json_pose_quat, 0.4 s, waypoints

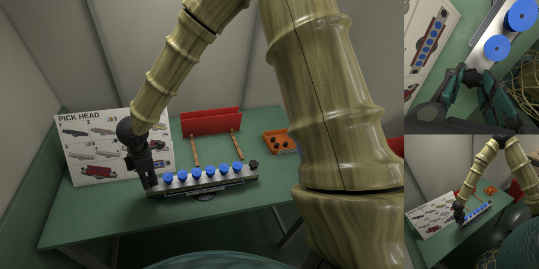R 565 -1 974, 0 1 -100, -99 -12 0, 34. Base. Head -22 44. Camera 126 -31 1576, 67 -27 -69, -38 -93 0
{"arm": {"position": [0.565, -0.001, 0.974], "rotation": [0.001, -0.747, 0.664, 0.004], "gripper": 0.034}, "base": [0.000, 0.000, 0.000], "head": [-0.384, 0.768]}

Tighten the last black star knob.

{"arm": {"rotation": [0.001, -0.746, 0.666, 0.004], "gripper": 0.051}}
